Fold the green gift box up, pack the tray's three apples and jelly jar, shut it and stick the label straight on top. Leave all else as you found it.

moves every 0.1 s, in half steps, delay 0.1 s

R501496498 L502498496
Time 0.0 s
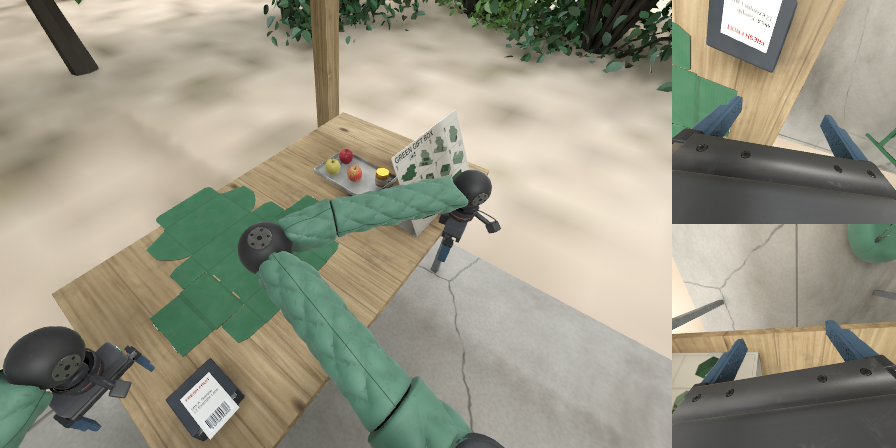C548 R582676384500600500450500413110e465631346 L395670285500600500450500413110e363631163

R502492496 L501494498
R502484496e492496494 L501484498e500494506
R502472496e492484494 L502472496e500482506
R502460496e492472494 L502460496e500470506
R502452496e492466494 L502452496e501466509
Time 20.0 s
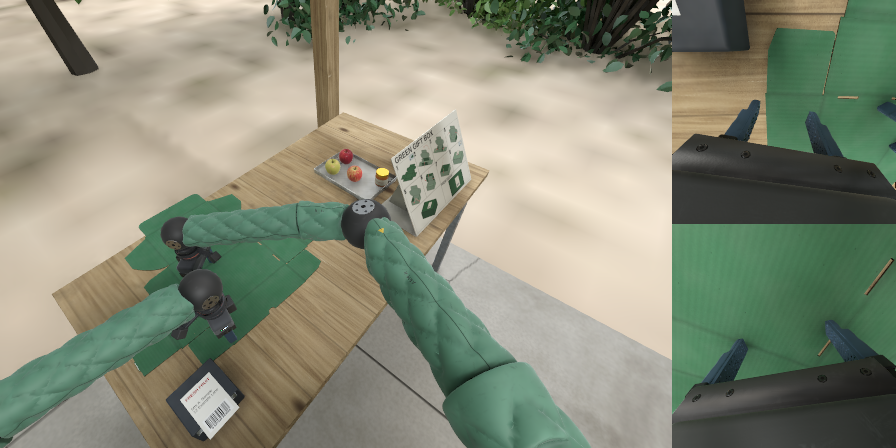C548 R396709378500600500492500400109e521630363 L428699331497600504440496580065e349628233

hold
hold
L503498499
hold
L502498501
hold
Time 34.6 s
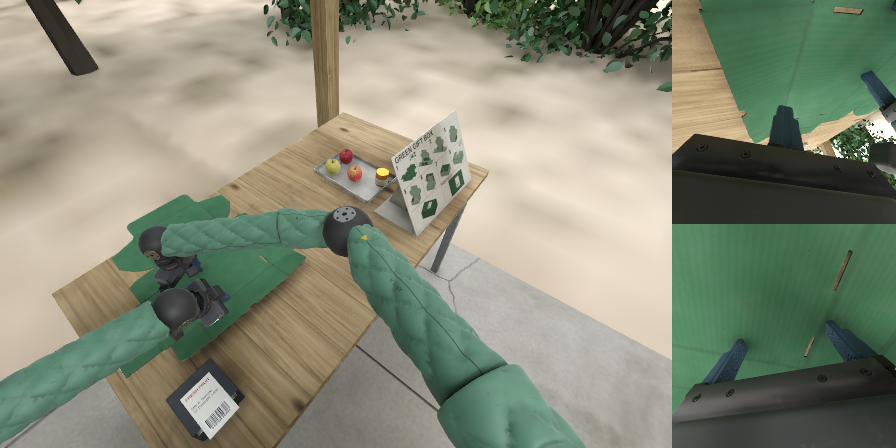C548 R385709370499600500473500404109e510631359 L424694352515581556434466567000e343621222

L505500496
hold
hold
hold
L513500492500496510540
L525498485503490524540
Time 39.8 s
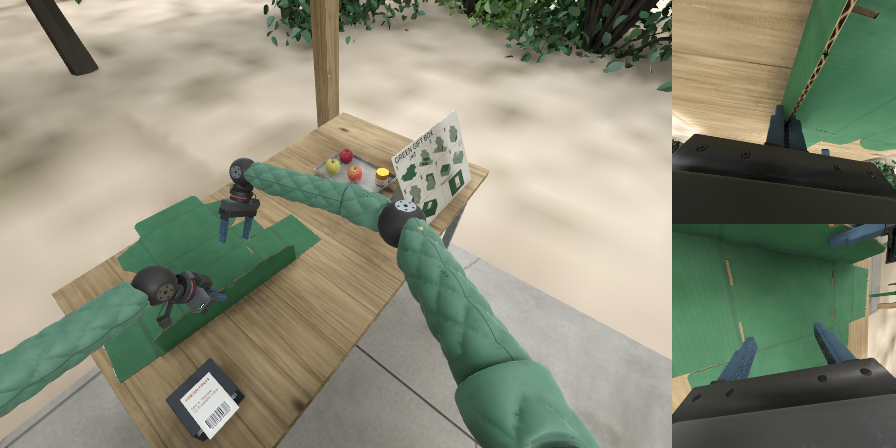C548 R421688402475577441449438440080e545638368 L422693351540587530432506573003e343621223

R578492573457522509500 L502510462456514465500
R578492573457522509500 L502514465454514464500e524554536
R564492559464518507500 L503516471455514467500e530548548
R550492544472514505500 L502518480455512469500
R527492521485508504500 L499518487459508474500
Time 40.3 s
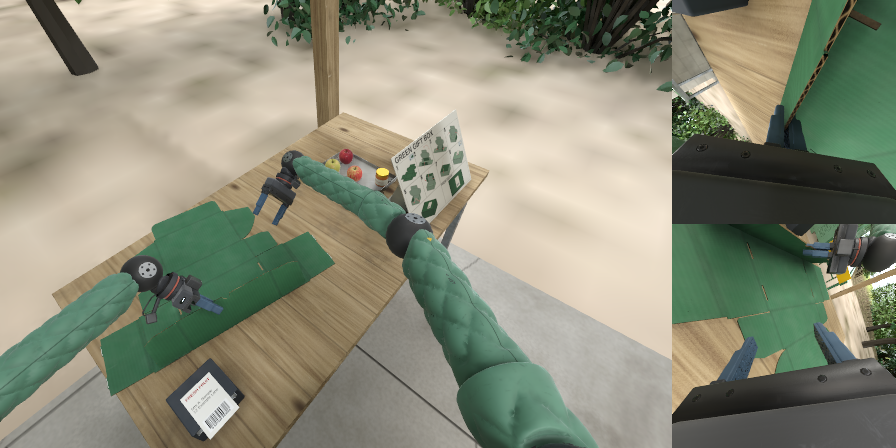C548 R442687422456546423447417480080e549647367 L421696343568573490452554569003e347632228

R509498501 L497514493468504480500
R500494493 L499508494482502488500
L502504494
hold
hold
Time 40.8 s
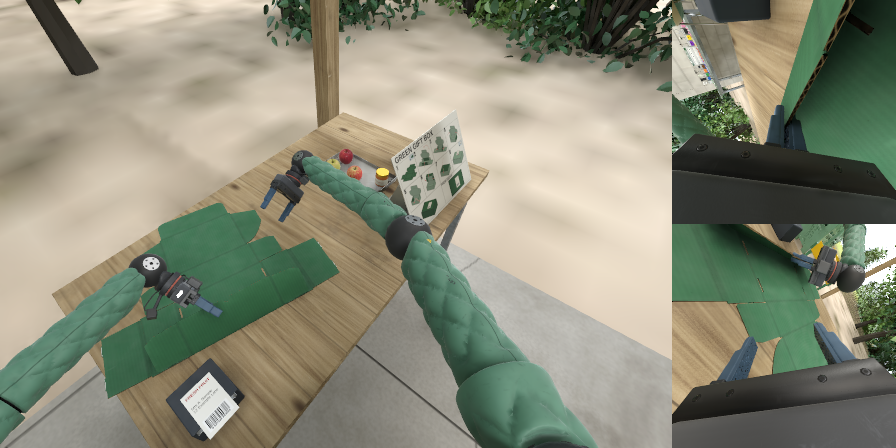C548 R446687425452540422448415488080e549648367 L421698342577557472464575556003e352639235

hold
hold
hold
hold
hold
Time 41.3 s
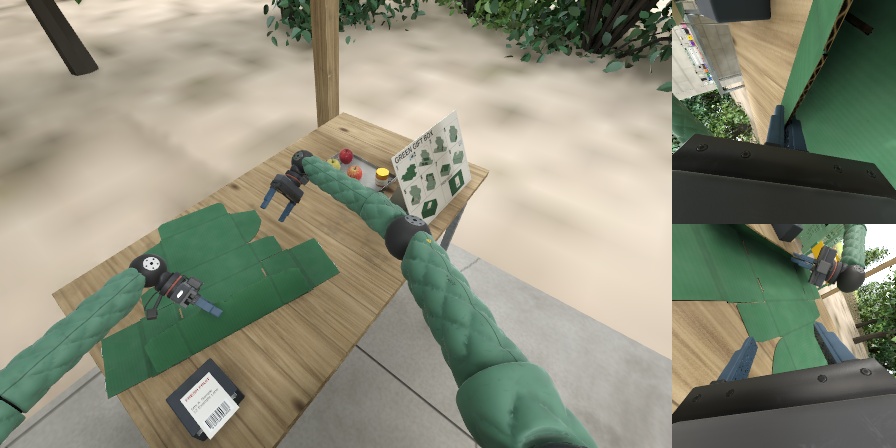C548 R446687425453540422448415488080e548648367 L421699342577557472465575556003e352640235

L503500495500500500500
L506496492508500506500
L507490486518500512500e491486489
L512482479528500519500e481474475
L511474476536500525500e474464463
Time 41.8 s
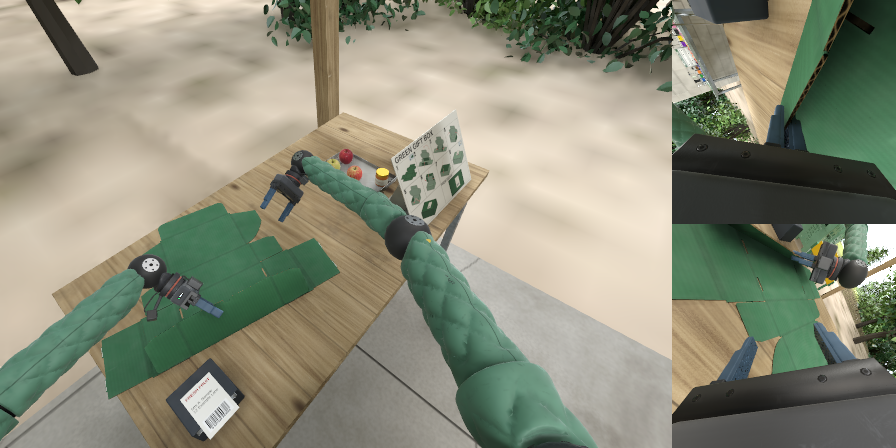C548 R445687425453540422448415488080e548648367 L422698341575562477461569561003e350637232

L514468476541500526500e476464464
L513466477542502527500
L513468477541502528500
L510464478540500527500
L510452478539500524500e483458464
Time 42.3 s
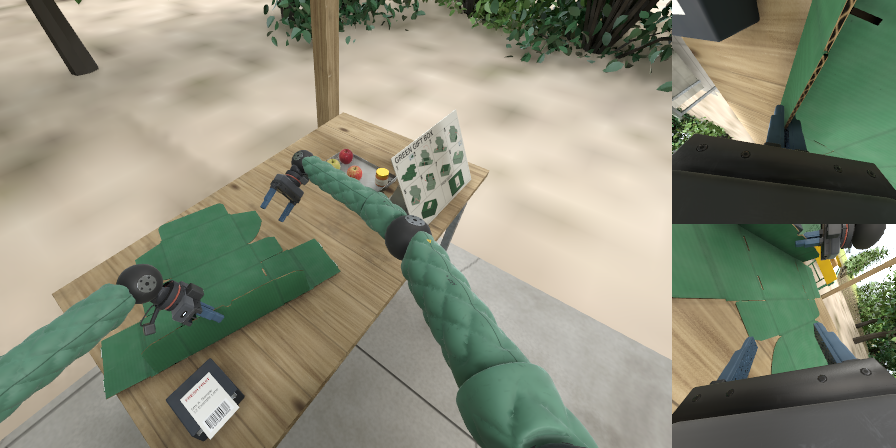C548 R446687425453540422448415488080e548648366 L425691336559581501450535579003e342626218

L511438481536502522500
L511422481534502521500
L511418481530502520500
L511426484526500515500
L509440487521500512500e496472485
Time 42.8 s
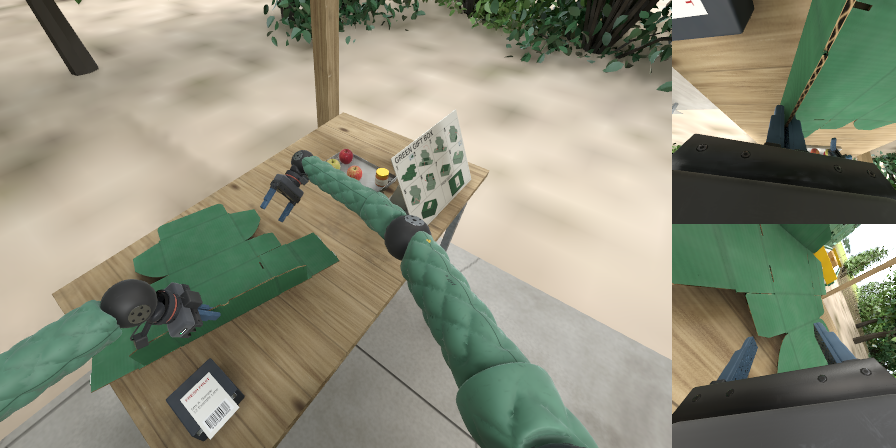C548 R446687425453540422448415488080e548648366 L428674330538586534446491584003e337612207

L504466491
L503488495503502502500
hold
hold
L499498497
